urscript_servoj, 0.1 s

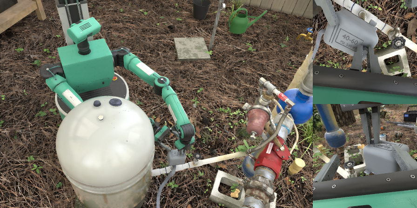R joints 66 -21 -83 46 -27 -37 -89, 748 347 399, 87 49 -7, 49 -87 3, 110. L joints 91 22 -91 28 -89 89 -167, 825 363 405, 2 0 -100, -12 99 0, 10. Torso joints 43. Camera 1463 -148 1731, -59 29 -75, 40 91 4
servoj([1.1454, -0.3743, -1.4443, 0.7949, -0.4776, -0.6539, -1.5486]) # right
rq_move(0) # right
servoj([1.5941, 0.3859, -1.5957, 0.4927, -1.5500, 1.5546, -2.9110]) # left
rq_move(232) # left
set_torso([0.043])

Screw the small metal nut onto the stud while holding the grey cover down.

servoj([1.1386, -0.3749, -1.4370, 0.7914, -0.4562, -0.6495, -1.5453]) # right
servoj([1.5928, 0.3804, -1.5954, 0.4832, -1.5489, 1.5546, -2.9156]) # left
rq_move(204) # left
